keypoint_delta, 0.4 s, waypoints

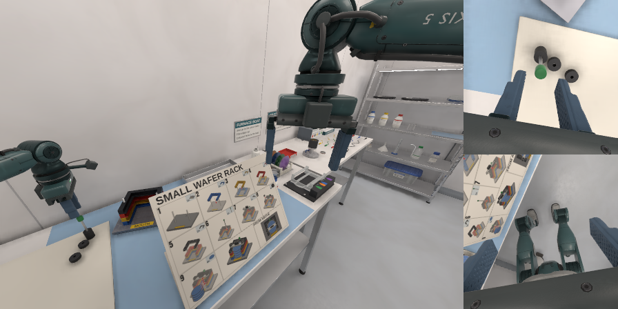R 136 143 271, 0 100 0, 98 0 -21, 110. L -511 382 374, 0 100 0, 60 0 -80, 36. Base. Camera 520, 0 44 90, 100 0 0

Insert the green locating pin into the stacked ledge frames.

R500500500 L500533500500500501500499501 B500500500
